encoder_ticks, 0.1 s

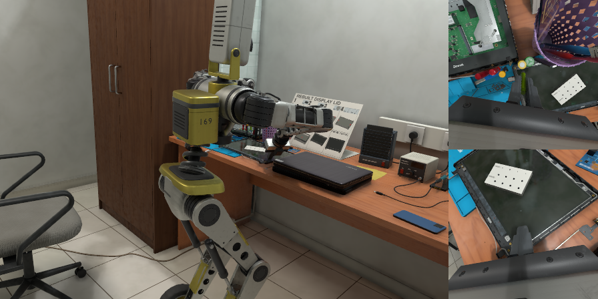R joints 81 -2 -110 77 -99 29 6, 427 200 772, 13 63 -77, 98 -21 -1, 0. L joints 94 65 -101 63 -83 76 165, 511 507 869, 15 -3 -99, -22 -98 0, 10. Torso joints 341. Base. Camera -632 -1185 1320, 48 83 -29, 87 -49 4
2965,2023,792,2920,925,2378,2122,0,3121,2785,896,2767,1104,2913,3926,10,341,0,0,2048

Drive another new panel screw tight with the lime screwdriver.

2963,2021,791,2917,927,2379,2120,0,3118,2782,896,2761,1104,2909,3932,0,341,0,0,2048
